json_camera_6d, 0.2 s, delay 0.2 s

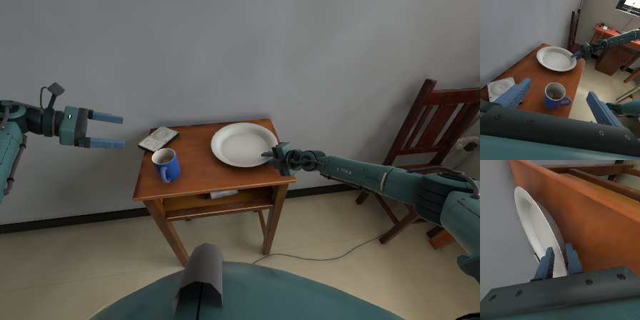R 101 -6 784, -56 -4 82, 35 89 28, 24. L -340 -81 576, 81 6 58, 40 66 -64, 109. Camera 1350, 0 -70 -72
{"right": {"position": [0.101, -0.006, 0.784], "rotation": [0.749, -0.445, 0.491, 0.349, 0.895, 0.279], "gripper": 0.024}, "left": {"position": [-0.340, -0.081, 0.576], "rotation": [0.421, -0.749, -0.512, 0.401, 0.660, -0.636], "gripper": 0.109}}

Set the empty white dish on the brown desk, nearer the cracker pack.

{"right": {"position": [0.129, -0.006, 0.739], "rotation": [0.743, -0.444, 0.501, 0.345, 0.895, 0.283], "gripper": 0.057}, "left": {"position": [-0.340, -0.081, 0.576], "rotation": [0.421, -0.749, -0.512, 0.401, 0.660, -0.636], "gripper": 0.109}}
